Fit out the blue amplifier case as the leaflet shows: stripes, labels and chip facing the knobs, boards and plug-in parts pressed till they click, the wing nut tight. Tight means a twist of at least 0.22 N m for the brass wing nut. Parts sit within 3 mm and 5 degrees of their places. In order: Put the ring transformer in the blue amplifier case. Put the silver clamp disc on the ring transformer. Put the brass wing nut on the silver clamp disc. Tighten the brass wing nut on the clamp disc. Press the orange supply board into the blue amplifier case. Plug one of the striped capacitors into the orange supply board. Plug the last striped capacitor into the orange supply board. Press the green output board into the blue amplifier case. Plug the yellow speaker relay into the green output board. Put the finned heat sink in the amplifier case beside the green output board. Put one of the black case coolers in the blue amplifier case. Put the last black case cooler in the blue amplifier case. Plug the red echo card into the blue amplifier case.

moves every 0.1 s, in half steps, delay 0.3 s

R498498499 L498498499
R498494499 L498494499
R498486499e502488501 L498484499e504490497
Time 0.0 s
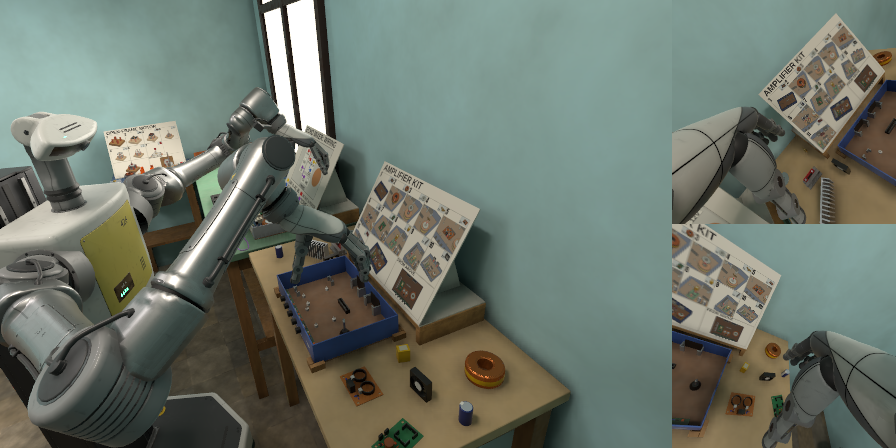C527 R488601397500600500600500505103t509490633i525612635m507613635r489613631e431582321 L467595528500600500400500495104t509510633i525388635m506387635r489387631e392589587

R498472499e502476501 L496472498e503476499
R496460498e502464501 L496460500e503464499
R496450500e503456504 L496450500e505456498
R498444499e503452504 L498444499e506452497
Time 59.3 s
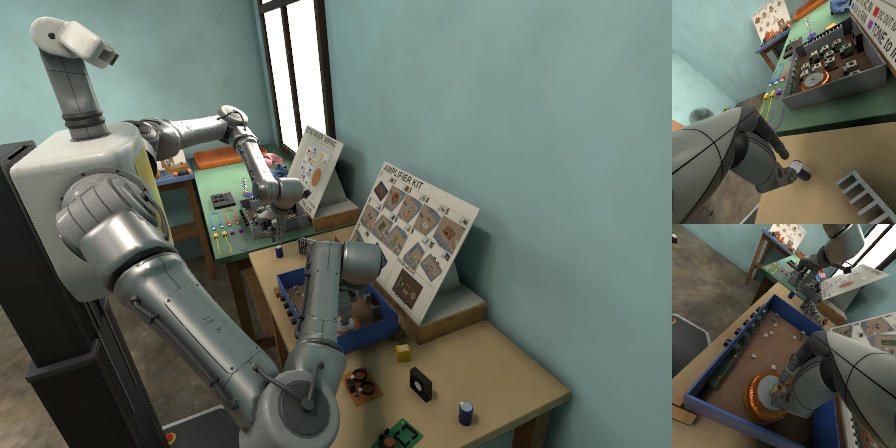C527 R491656434500600499478501598007t516534635i517567635m507547580r489543571e473612327 L434657538500600500581500441006t516465635i517433635m507453580r489457571e402565575

R498498499499610497500
R497498501499610497500
R498498499499602497500t500501500
R498498499496566498500
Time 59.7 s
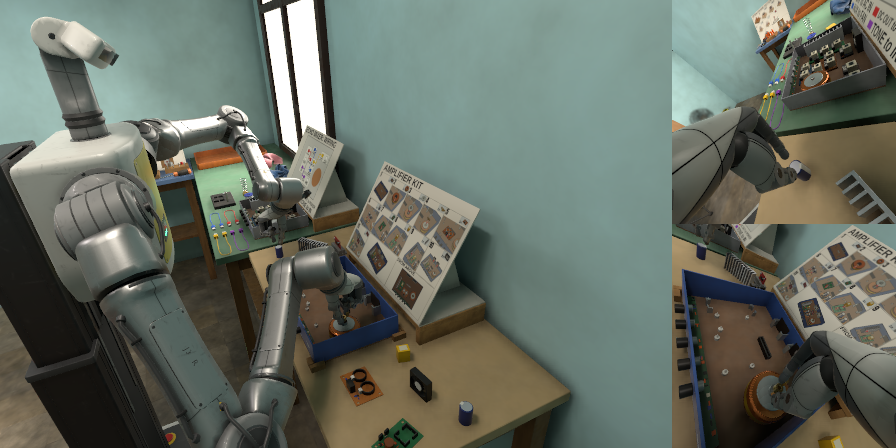C527 R491656434499600500554501584007t516534634i517567635m507547580r489543571e454633332 L434657538500600500581500441006t516465635i517433635m507453580r489457571e402565575

R497498501496526498500t500502500
R498498499
hold
hold
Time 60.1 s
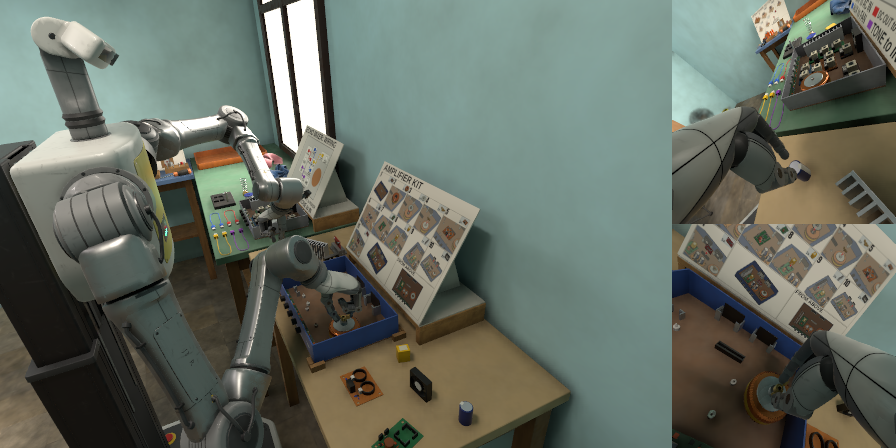C527 R491656434499600501595501533007t516534634i517567636m507547580r489543571e441647352 L434657538500600500581500441006t516465635i517433635m507453580r489457571e402565574

hold
R500492500500450500500
R500484500500400500500t500502500
R500476496500380500500
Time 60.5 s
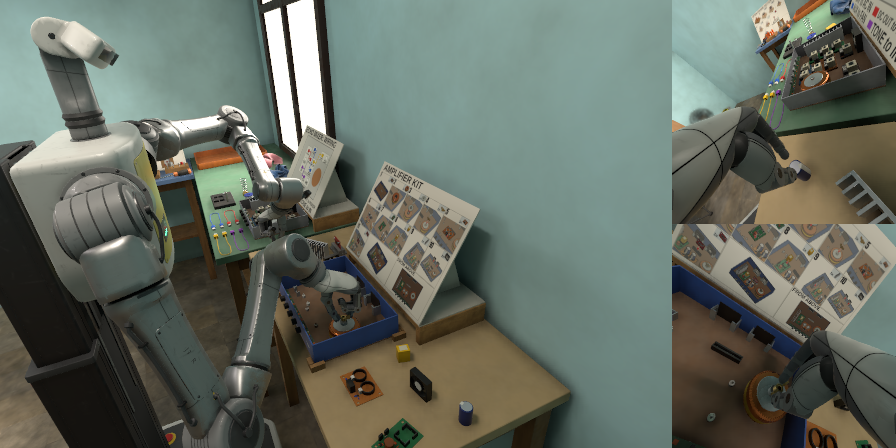C527 R491656434500600500595500531006t516534634i517567636m507547580r489543571e441647353 L434657538500600500581500441006t516465635i517433635m507453580r489457571e402565574

R500474496502376501500t500499500
R498478499504376502500t500499500
R498484499503378504500e609374455
R499490497503378504500e602390495
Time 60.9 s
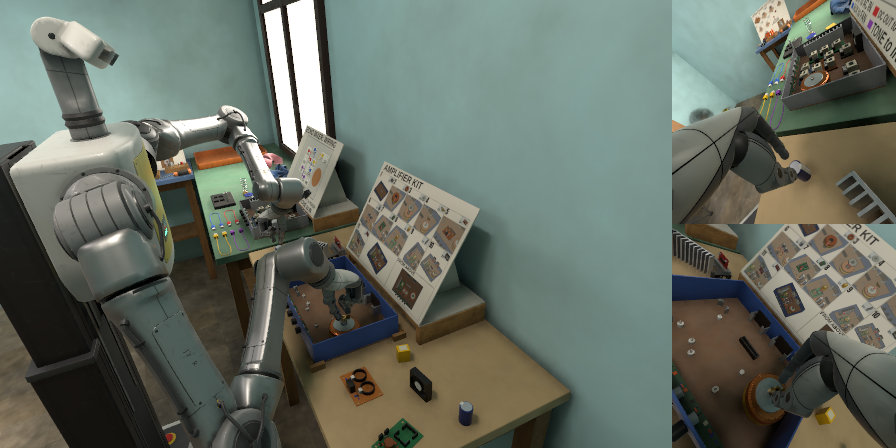C527 R491653434501600498564501577004t516536634i517566636m507547580r489543571e452637338 L434657538500600500581500441006t516465635i517433635m507453580r489457571e402565575

R501492498503378504500e593412529
R500494500503378504500e585438562
R498494499500376504500
R497494501500376504500
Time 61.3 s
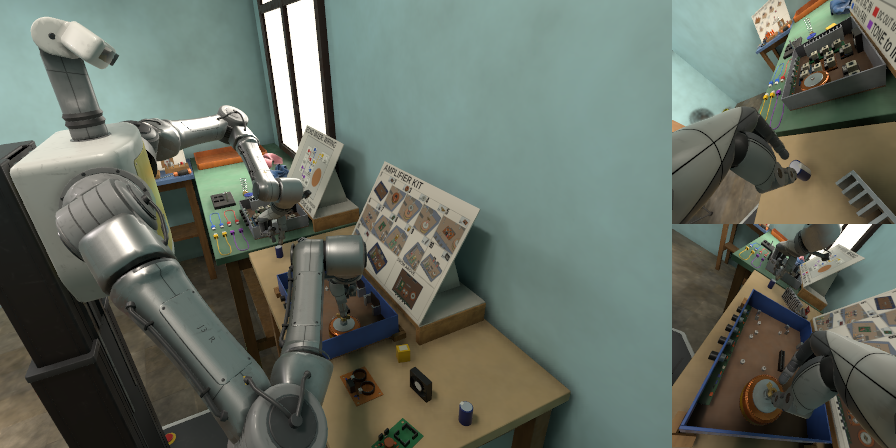C527 R491651434502600498479502598005t516535634i517566636m507547580r489543571e474612328 L434657538500600500581500441006t516465635i517433635m507453580r489457571e402565575

R497494501499376502500
R497498501499376502500e553470611
R497502501497376501500e561430608 L498498499
R497510501497376501500e566388611
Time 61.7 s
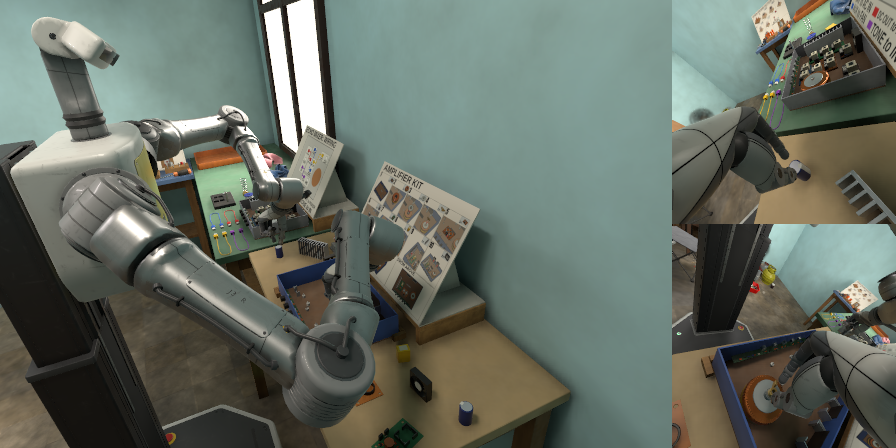C527 R491651434501600501411501545005t516535634i517566636m507547580r489543571e490602342 L435657538500600500581500441006t516465635i517433635m507453580r489457571e402565575

R499514497497384501500e552392604
R500516496498426499500e525442565
R499516497498480499500e506488528
R499512497498544499500e497506480
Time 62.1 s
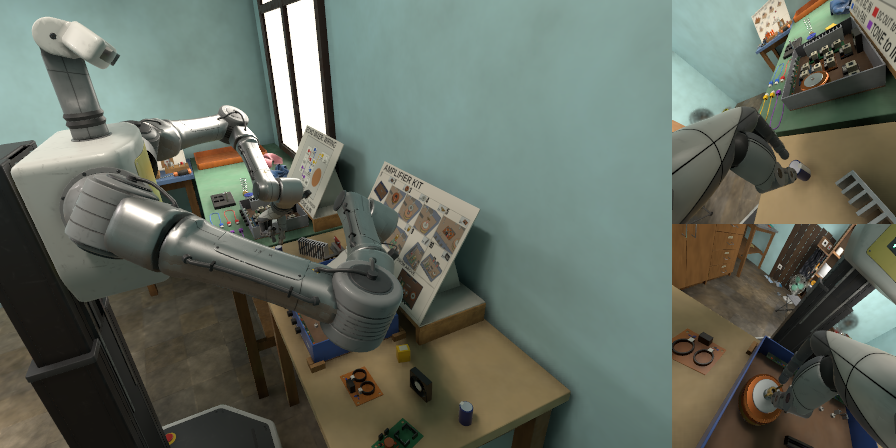C527 R490652434500600502409501458005t516535634i517566636m507547580r489543571e502588363 L435657538500600500581500441006t516465635i517433635m507453580r489457571e402565574

R499506497500594500500
R500500496500618500500e480522408
R502498496502624501500
R501498498502624501500
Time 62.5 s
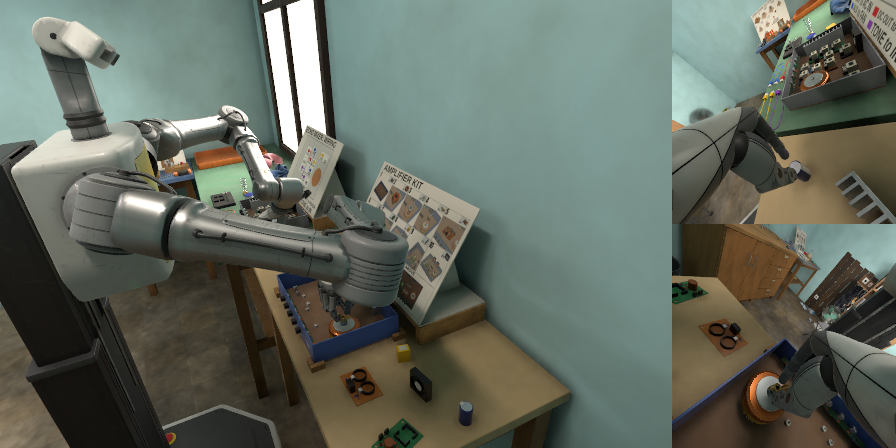C527 R490655434500600500418500442005t516535634i517566636m507547580r489543571e505581369 L434657538500600500581500441006t516465635i517433635m507453580r489457571e402565575

R501498498503624499500
R501498498503624499500
R499498497503624499500i500499500
R499498497503620499500
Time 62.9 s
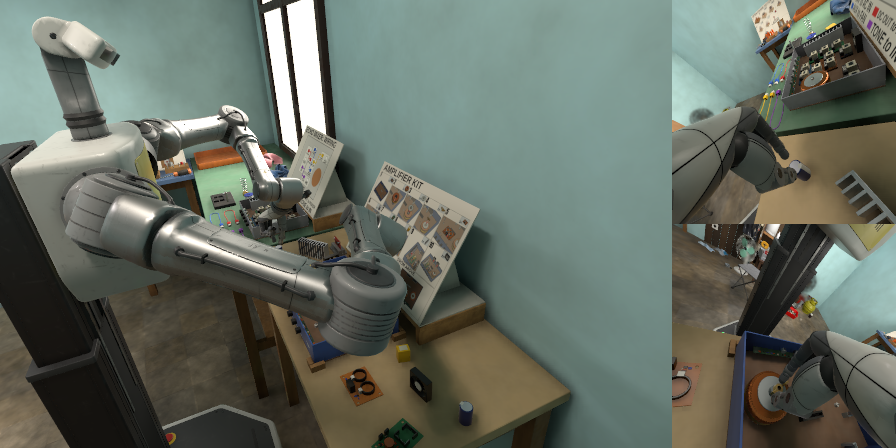C527 R491656434500600499403501525006t516534634i516567636m507547580r489543571e500585349 L435657538500600500581500441006t516465635i517433635m507453580r489457571e402565575

R498498499505614498500
R496500500505616498500i500498499
R496500500504620497500
R498498499502624496500
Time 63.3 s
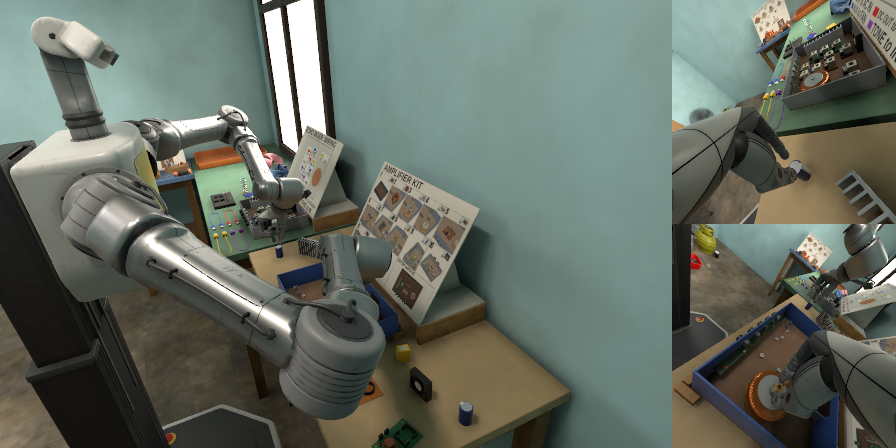C527 R491656434500600497459502591007t516534634i516568636m507547580r489543571e490586329 L434657538500600500581500441006t516465635i517433635m507453580r489457571e402565575

R498498499502624496500
R500498500500626496500
R500498500500622496500
R496498500499584497500
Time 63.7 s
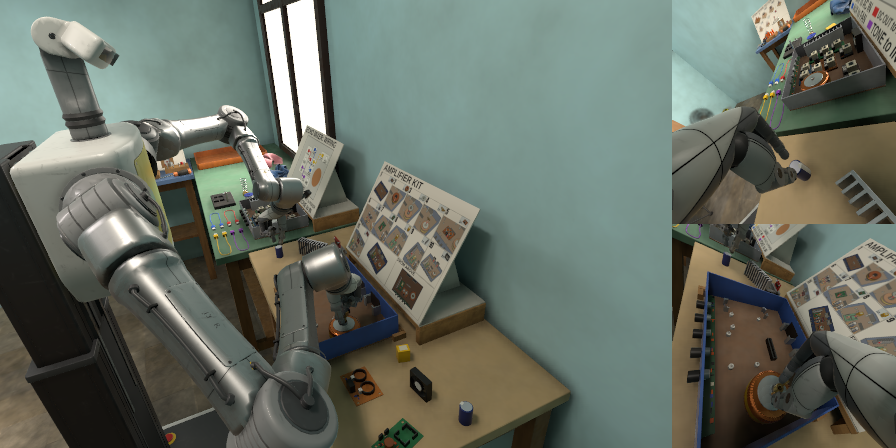C527 R491656434499600499541502591006t516534634i517567635m507547580r489543571e473609323 L435657538500600500581500441006t516465635i517433635m507453580r489457571e402565575

R496498500497538496500
hold
hold
R500490500500450500500t500502499
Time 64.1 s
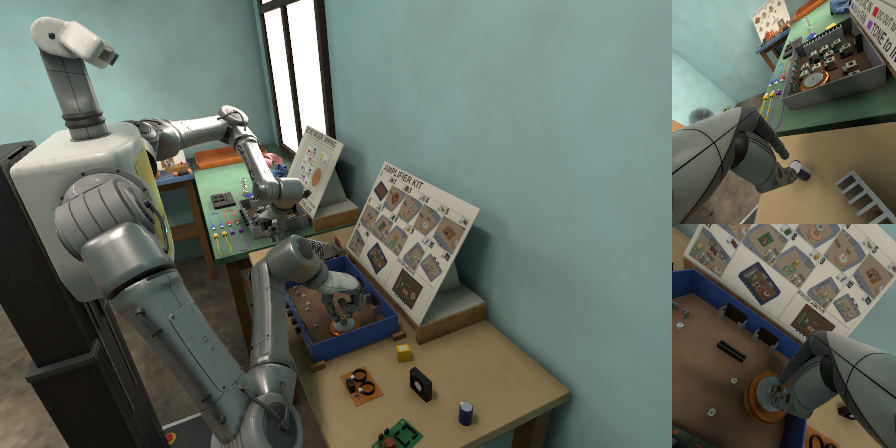C527 R491656434499600501594501534006t516534635i517566635m507547580r489543571e460633340 L435657538500600500581500441006t516465635i517433635m507453580r489457571e402565574

R500484500500400500500
R499476497500378500500
R497474496502376501500t500499500i500501500
R499478497503376504500
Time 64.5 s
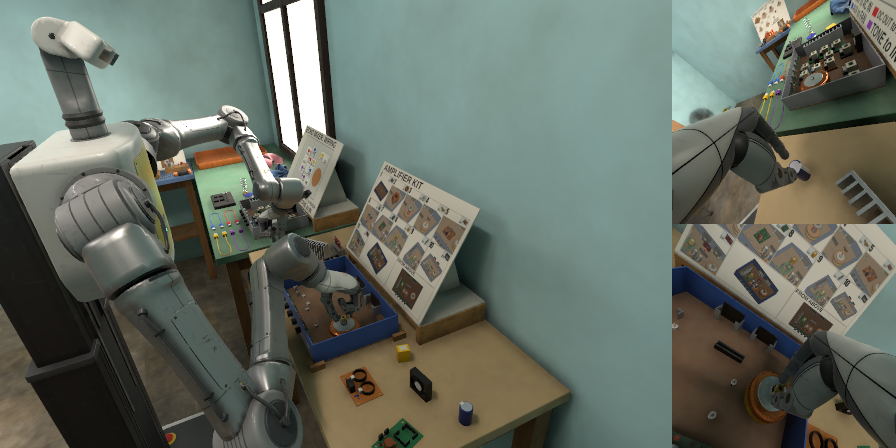C527 R491656434500600499591500542006t516534634i517566635m507547580r489543571e461632339 L434657538500600500581500441006t516465635i517433635m507453580r489457571e402565574

R499484497503378504500
R501488498503380504500
R503492499503382504500
R500492500503382504500
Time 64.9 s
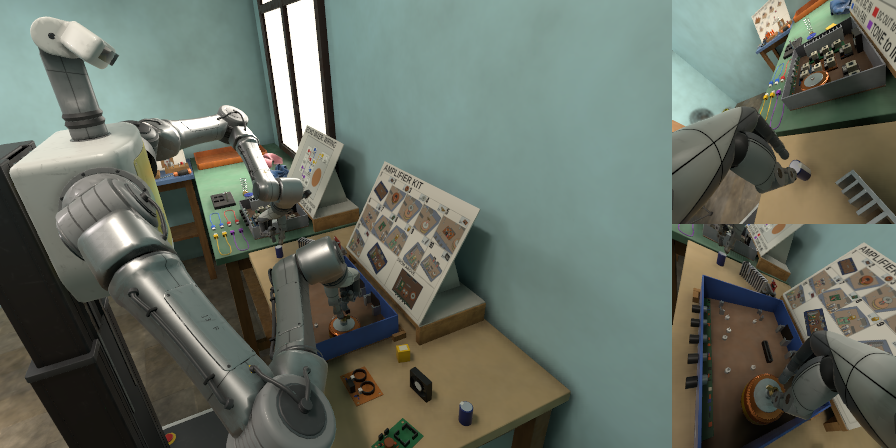C527 R490652434501600498523502597005t516535634i517566635m507547580r489543571e477603323 L435657538500600500581500441006t516465635i517433635m507453580r489457571e402565574

R496492503500378504500
R495494502500376504500
R496494503498376504500
R497498501499376502500
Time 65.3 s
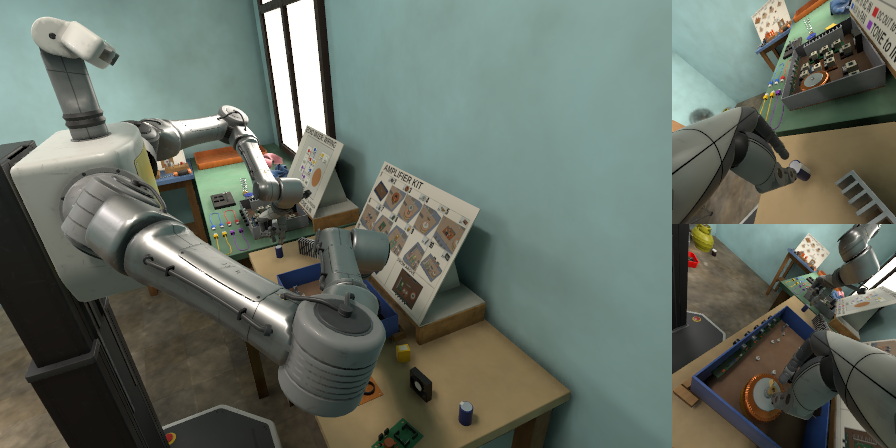C527 R491651433502600500441502581006t516534634i517567635m507547580r489543571e493581331 L435657538500600500581500441006t516465635i517433635m507453580r489457571e402565574

R497502501497376501500
R496510500496376500500
R497514501496382498500e520482605
R498518499498420499500e514476573
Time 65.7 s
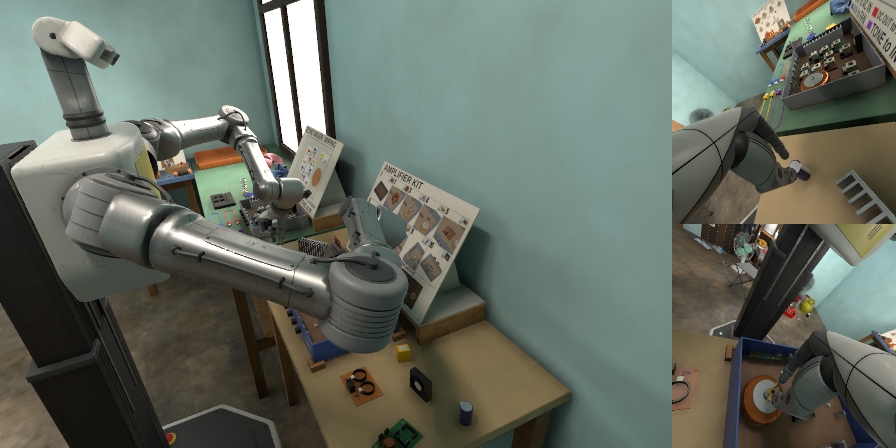C527 R491651434501600502400501505006t516534634i517567635m507547580r489543571e502581352 L435657538500600500581500441006t516465635i517433635m507453580r489457571e402565574

R498518499498472499500e505490530
R497512496498538499500e497508485
R499506497498592499500e490514441
R501500498500618500500
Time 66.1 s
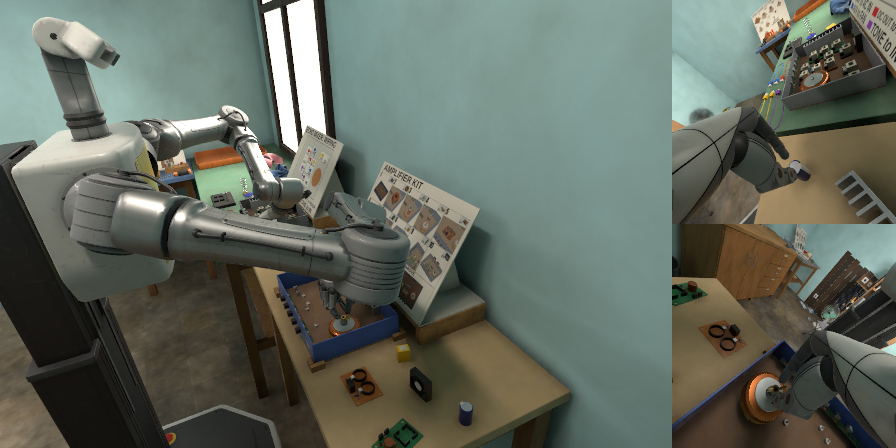C527 R491654434500600501425500433006t516534634i517567635m507547580r489543571e505579371 L434657538500600500581500441006t516465635i517433635m507453580r489457571e402565574

R502500496502622501500
R501498498502624501500
R499498497502624501500t500506498i500494498m500500499r500501499
R499498497503624499500t501513496i502487496m500500496r500500497
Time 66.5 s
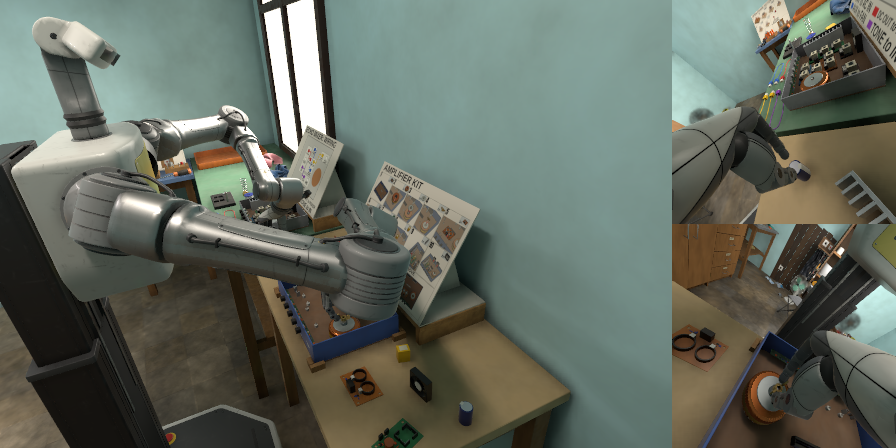C527 R490656434501600500402500479006t516534634i517567635m507547580r489543571e504581361 L435657538500600500581500441006t516465635i517433635m507453580r489457571e402565575

R501500498503624499500t502517495i503484495r500500497
R499498497503620499500t501516495i503485495m500500497r500500497
R496498498505614498500t501514496i502486495m500500497r500500497e434556423
R496498500505616498500t500511497i501487496m500500497r500500497
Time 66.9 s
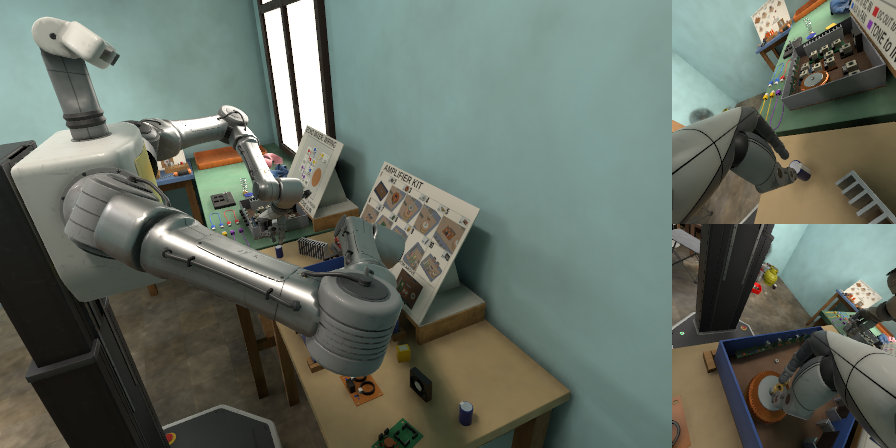C527 R491656434501600498422502563002t516537633i517564634m507547579r489544570e496582339 L435657538500600500581500441006t516465635i517433635m507453580r489457571e402565575

R496498500504620497500t500509497i500491497m500500497r500500497
R496500500504624497500t500506498i500495498m500500497r500501497
R497500501502624496500t499503499i500498499m500500497r500501497
R498498499501626498500t500501500i500499500m500500497
